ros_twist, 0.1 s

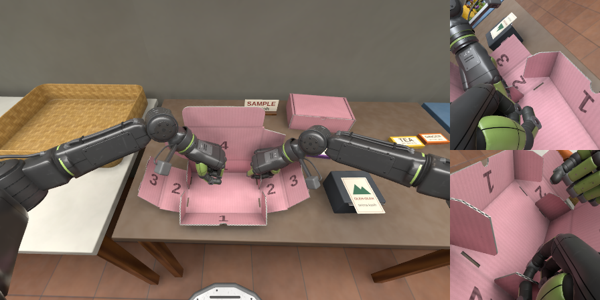R 463 -115 46, 18 1 -98, -2 100 0, 0, tips 18 42 106, 19 56 108, 6 45 63, -10 43 55, -22 42 51. L 421 36 103, 0 -1 -100, 1 100 -1, 0, tips 35 -66 102, 20 -42 64, 6 -40 65, -10 -38 59, -22 -37 57. Base. Head 0 49. Camera 101 0 595, 66 0 -75, 0 -100 0

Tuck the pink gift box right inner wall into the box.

right_twist: {linear: {x: 0.000, y: 0.000, z: 0.000}, angular: {x: 0.00, y: 0.00, z: 0.00}}
right_gripper: {position: 0.000}
right_thumb: {thumb_x: 0.000, thumb_y: 0.000, thumb_z: 0.000}
right_index: {index_x: 0.000, index_y: 0.000, index_z: 0.000}
right_middle: {middle_x: 0.000, middle_y: 0.000, middle_z: 0.000}
right_ring: {ring_x: 0.000, ring_y: 0.000, ring_z: 0.000}
right_little: {little_x: 0.000, little_y: 0.000, little_z: 0.000}
left_twist: {linear: {x: -0.110, y: 0.188, z: 0.011}, angular: {x: -0.56, y: 0.13, z: 0.00}}
left_gripper: {position: 0.000}
left_thumb: {thumb_x: -0.013, thumb_y: 0.003, thumb_z: -0.002}
left_index: {index_x: 0.000, index_y: 0.000, index_z: 0.000}
left_middle: {middle_x: 0.000, middle_y: 0.000, middle_z: 0.000}
left_ring: {ring_x: 0.000, ring_y: 0.000, ring_z: 0.000}
left_little: {little_x: 0.000, little_y: 0.000, little_z: 0.000}
cmd_vel: {linear: {x: 0.000, y: 0.000}, angular: {z: 0.00}}
head: {pan: 0.00, tilt: 0.00}
